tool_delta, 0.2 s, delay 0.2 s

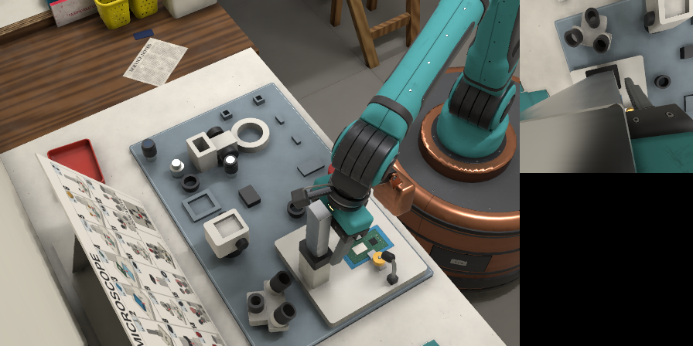R 95 1054 624, -23 97 -13, -51 0 86, 64. Camera 1183, -1 80 59, 100 2 0

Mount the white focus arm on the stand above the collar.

R491499484500500500500
